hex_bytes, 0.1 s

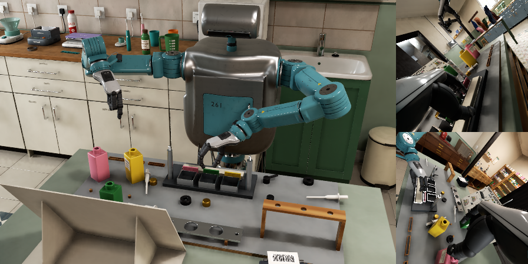R -281 579 1262, 0 100 1, 51 0 -86, 40, tips 15 9 124, 15 84 126, 6 44 74. L 34 779 1241, -32 93 -15, 84 36 41, 36, tips 17 -20 125, 23 -71 125, 6 -71 125. Base. Camera 834, 0 46 89, 100 0 0

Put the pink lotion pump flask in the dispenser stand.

80080080080080080096B8008008008008008008008008008278107D9800800800A86800800800800800800800800800800800800
